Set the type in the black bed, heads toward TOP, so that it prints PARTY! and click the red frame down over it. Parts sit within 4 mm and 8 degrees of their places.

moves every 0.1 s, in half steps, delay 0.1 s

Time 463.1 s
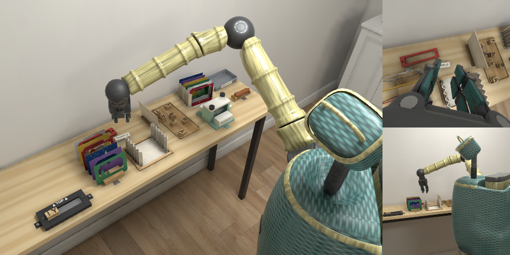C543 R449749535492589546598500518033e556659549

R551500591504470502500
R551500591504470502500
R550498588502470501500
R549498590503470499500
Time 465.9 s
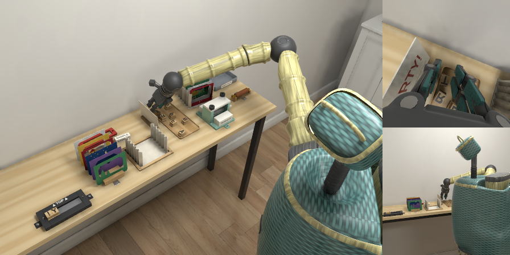C543 R478778587464586536571500570033e612696587

R502524501
R500520500
R501512498501500498485
R501506498
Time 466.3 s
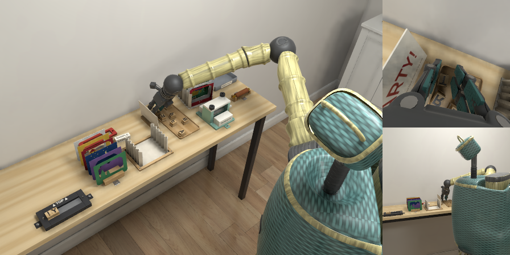C543 R478783588464586536572500570033e611697588

R501502498500500500500
R501500498500500500495
R501498498
R499486497
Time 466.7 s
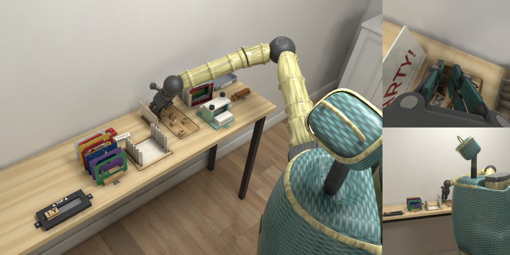C543 R479783588465586536572500570021e611697588

R498466499
R500436500
R501410498
R501396498
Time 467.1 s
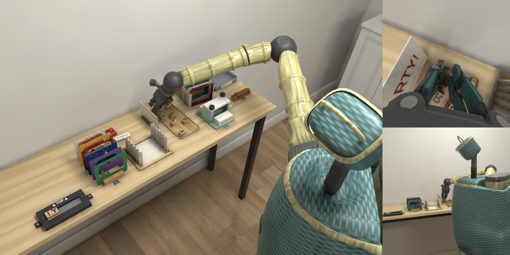C543 R478776588465586536572500570021e613695587

R498392495500498500500
R488398479500488500500
R477412459500476500500
R461442430500460500500
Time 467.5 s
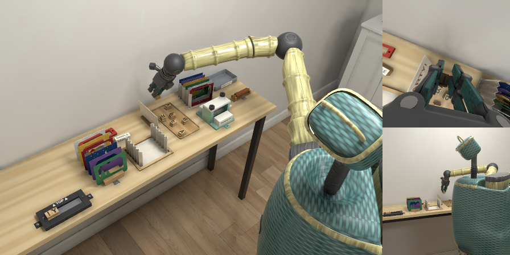C543 R478754586463586535569500573021e616690586

R451476410500446500500
R447494399500438500500
R446500397498436499500
R446500397497436501500
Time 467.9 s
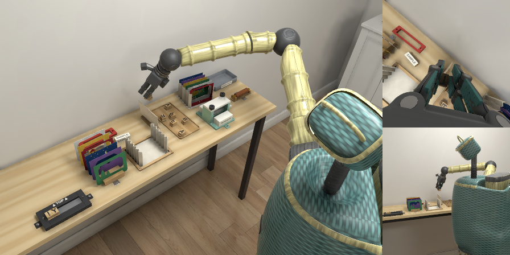C543 R468746568454586520538499593021e611685583

R446502397499436502500
R448502397499438502500
R448502397497438501500
R450502396498436499500
